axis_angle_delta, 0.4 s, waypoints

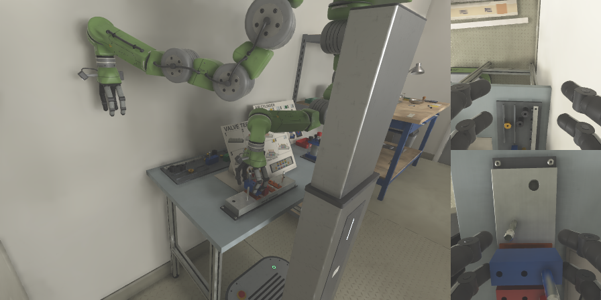R 160 130 90, 0 7 -100, 100 -1 0, 62, tips 18 -39 147, 18 39 146, -18 41 146, -18 -41 147. L 559 478 345, 0 0 -100, 100 0 0, 68, tips 19 42 147, 18 -42 146, -18 -42 147, -18 41 146. Base. Camera -329 688 551, 69 -60 -40, -64 -77 4

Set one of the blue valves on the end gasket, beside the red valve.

right position: 0.0 0.0 -0.5; thumb: 0.0 0.0 0.0; index: 0.0 0.0 0.0; middle: 0.0 -2.0 -0.3; ring: 0.0 2.1 -0.4
left position: 0.0 0.0 0.0; gripper: 6.8; thumb: 0.0 0.0 0.0; index: 0.0 0.0 0.0; middle: 0.0 0.1 0.0; ring: 0.0 0.0 0.0
base: 0.0 0.0 0.0
